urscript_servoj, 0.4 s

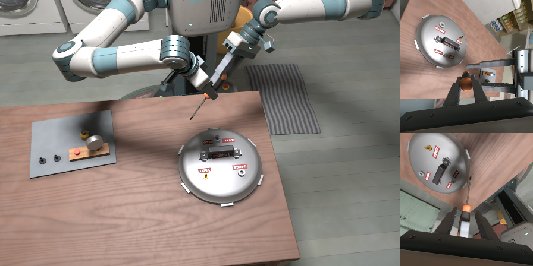R joints 97 39 -72 104 -60 90 139, 525 -94 244, -18 42 -89, -92 -38 0, 56. L joints 111 31 -88 123 -88 55 121, 510 -61 256, 25 -59 -77, 29 -71 64, 29. Torso joints 574. Base. Camera 1210 -301 1109, -52 14 -85, 22 97 3
servoj([1.6904, 0.6747, -1.2570, 1.8204, -1.0538, 1.5684, 2.4287]) # right
rq_move(143) # right
servoj([1.9401, 0.5353, -1.5426, 2.1515, -1.5341, 0.9577, 2.1196]) # left
rq_move(198) # left
set_torso([0.574])
set_base([0.000, 0.000, 0.0000])

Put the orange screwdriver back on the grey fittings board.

servoj([1.6672, 0.6716, -1.2681, 1.8486, -1.0785, 1.5373, 2.4411]) # right
servoj([1.9405, 0.5361, -1.5432, 2.1529, -1.5357, 0.9560, 2.1207]) # left
rq_move(218) # left
